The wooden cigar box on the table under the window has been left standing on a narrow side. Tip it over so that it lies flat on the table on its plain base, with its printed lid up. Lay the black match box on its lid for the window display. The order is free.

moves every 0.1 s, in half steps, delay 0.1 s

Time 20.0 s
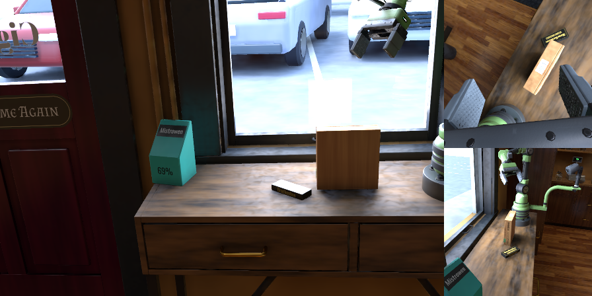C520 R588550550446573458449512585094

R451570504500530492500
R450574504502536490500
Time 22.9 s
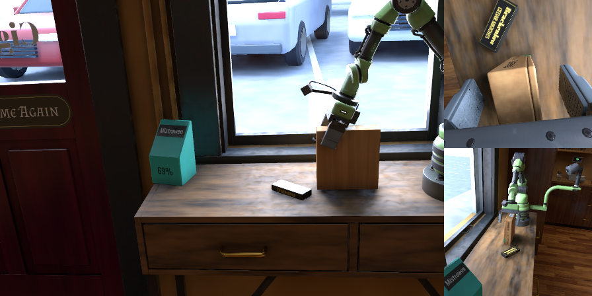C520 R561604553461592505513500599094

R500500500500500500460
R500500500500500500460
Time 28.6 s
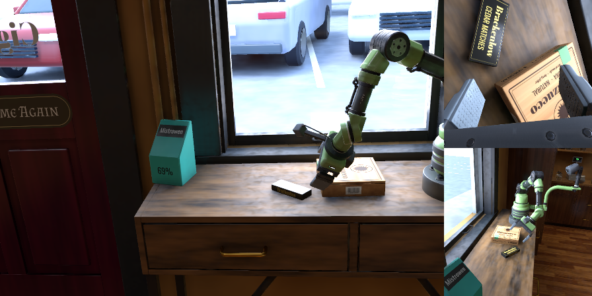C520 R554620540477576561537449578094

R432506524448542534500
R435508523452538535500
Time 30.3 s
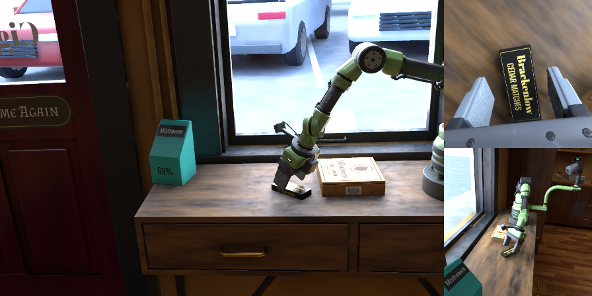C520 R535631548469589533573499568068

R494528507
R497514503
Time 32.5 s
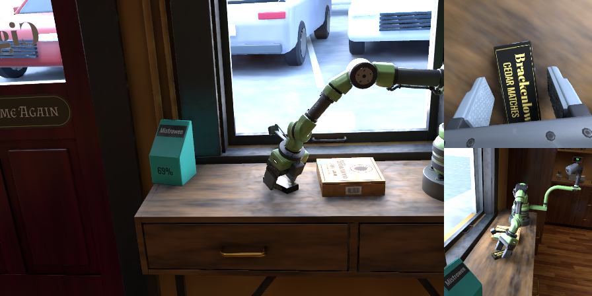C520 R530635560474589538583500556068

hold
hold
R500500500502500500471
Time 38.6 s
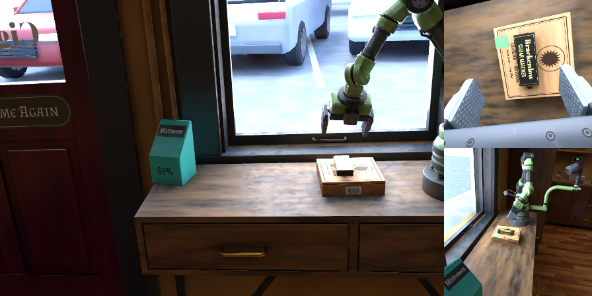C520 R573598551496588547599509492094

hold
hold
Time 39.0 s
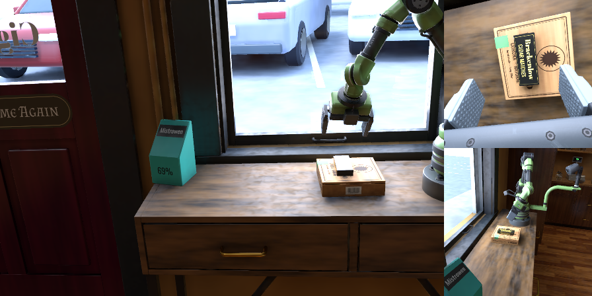C520 R573598551496588547599509492094

done
